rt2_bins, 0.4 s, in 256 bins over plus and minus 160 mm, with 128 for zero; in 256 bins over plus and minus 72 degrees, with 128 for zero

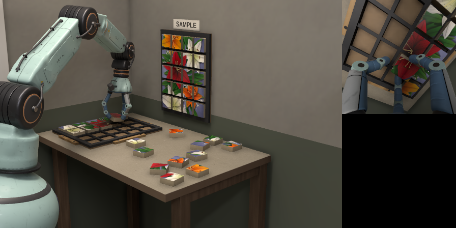R 497 276 51, -16 -5 -99, -2 100 -5, 51, tips 0 -31 146, 31 15 146, -31 15 146. Base. Camera -568 -1231 542, 64 72 -26, 75 -67 -1

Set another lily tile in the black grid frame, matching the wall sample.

0 128 128 118 128 128 128 190 128 128 128 128 128 128 128 128 128 128 128 128
